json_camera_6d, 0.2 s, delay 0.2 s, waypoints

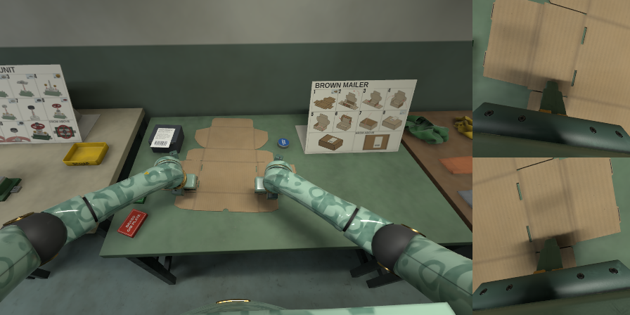R 118 125 751, 1 34 94, 100 3 -2, 0. L -189 114 760, 1 34 94, 100 3 -2, 0. Base. Camera 672, 0 -65 -76
{"right": {"position": [0.118, 0.125, 0.751], "rotation": [0.034, -0.940, 0.339, 0.999, 0.029, -0.018], "gripper": 0.000}, "left": {"position": [-0.189, 0.114, 0.760], "rotation": [0.037, -0.939, 0.342, 0.999, 0.030, -0.024], "gripper": 0.000}, "base": [0.000, 0.000, 0.000]}

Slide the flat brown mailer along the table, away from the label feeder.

{"right": {"position": [0.128, 0.186, 0.699], "rotation": [0.039, -0.935, 0.351, 0.999, 0.033, -0.021], "gripper": 0.000}, "left": {"position": [-0.179, 0.189, 0.710], "rotation": [0.039, -0.938, 0.343, 0.999, 0.037, -0.014], "gripper": 0.000}, "base": [0.000, 0.000, 0.000]}
